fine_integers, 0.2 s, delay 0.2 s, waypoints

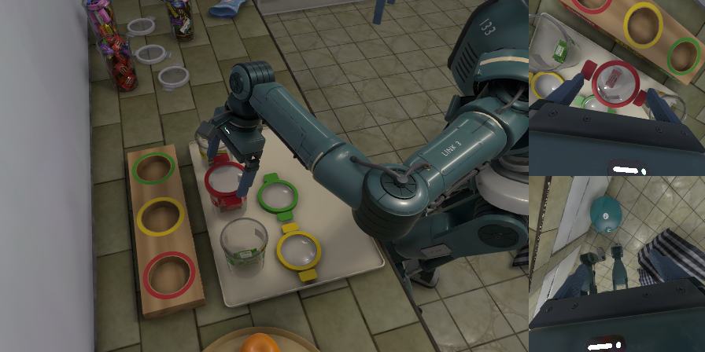R 371 -190 194, 0 0 -100, 0 -100 0, 110. L 472 456 136, 17 24 -96, 88 -48 3, 110. Base. Camera 146 897 772, 31 -56 -77, -88 -48 0
37081,-18961,19365,-31412,9,4,11000,47172,45607,13613,-25678,-15358,-4091,10979,0,0,0

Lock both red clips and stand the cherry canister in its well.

37086,-18968,19356,-31412,10,1,11000,47129,45610,13741,-26370,-11698,-6422,11000,-16,17,0
